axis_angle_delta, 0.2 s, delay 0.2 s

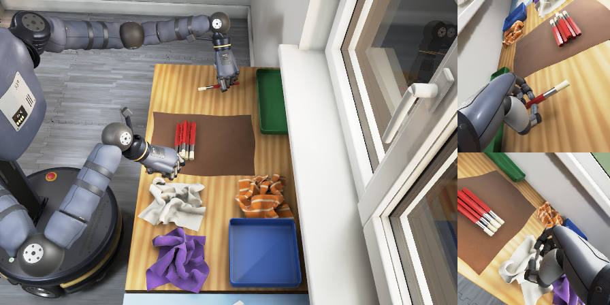R 537 -68 852, -1 0 -100, 96 29 0, 13, tips 17 27 106, 18 67 108, 6 43 74, -10 40 66, -21 39 59. L 635 358 790, 1 0 -100, -42 91 0, 2, tips 17 -34 107, 18 -58 107, 7 -44 64, -10 -43 57, -22 -41 52. Base. Camera 755 -698 1846, -4 59 -80, 99 14 5

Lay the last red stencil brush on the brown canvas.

right position: 0.0 0.0 0.0; gripper: 1.3; thumb: 0.0 0.0 0.0; index: 0.0 0.0 0.0; middle: 0.0 0.0 0.0; ring: 0.0 0.0 0.0; little: -0.1 0.0 0.0
left position: -1.0 -3.2 0.7; rotation: 0.15 0.10 0.98 10.4; gripper: 0.0; thumb: 0.0 -0.4 -0.1; index: 0.1 0.3 -0.1; middle: 0.0 0.0 0.0; ring: 0.0 0.1 0.0; little: 0.0 0.0 0.1
